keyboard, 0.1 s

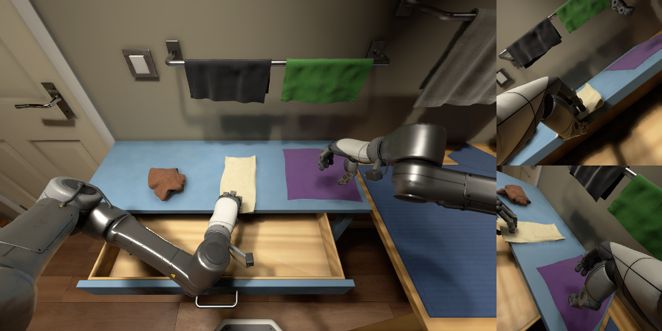R 244 460 395, -4 100 7, -50 -8 86, 47, tips 13 19 134, 25 82 135, 6 83 135, -11 83 131. L -41 586 351, 8 84 54, -11 55 -83, 22, tips 15 -31 134, 25 -68 136, 6 -70 136, -11 -68 131. Base. Head 0 47. Camera 1412, 0 73 68, 100 0 0

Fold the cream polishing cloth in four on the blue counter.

R> x1 L> r1 s1 x9 index 0 1 0 middle 0 2 0 ring 0 1 0
